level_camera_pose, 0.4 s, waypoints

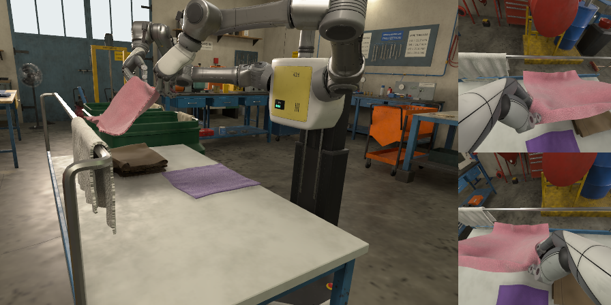R -310 60 1131, 58 74 -35, -81 45 -39, 0, tips 19 50 132, 25 60 135, 7 59 134, -11 55 131. L -176 60 924, -8 74 67, 69 -45 57, 0, tips 18 -48 132, 19 -62 135, 7 -62 135, -11 -56 132. Base. Camera 1236, 1 26 96, 100 -4 0
R423515533558574465419545461000t500500500i500500500m500500500r500500500 L456515481492574567569455557000t500500500i500500500m500500500r500500500 B500500500

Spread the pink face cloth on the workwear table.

R422516532558574466420545462000t503528484i495480491m499491496 L455516480492573567569455557000t504471483i503523490m499510496 B451500501
